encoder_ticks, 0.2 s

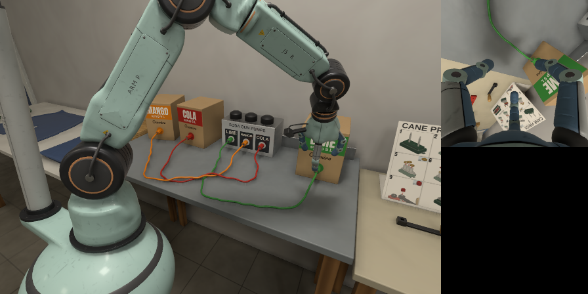R joints 51 24 96 30 46 -72, 405 -392 193, 35 0 -94, 94 4 35, 79, tips 0 -48 146, 41 24 147, -42 24 146. Torso joints 286. Base. Camera -274 -447 532, 78 45 -44, 49 -87 -2
2628,2321,3139,2393,2573,1232,79,0,-48,146,41,24,147,-42,24,146,286,0,0,2048

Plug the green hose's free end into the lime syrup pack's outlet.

2638,2309,3145,2388,2586,1228,80,0,-48,146,41,24,146,-41,24,146,286,0,0,2048
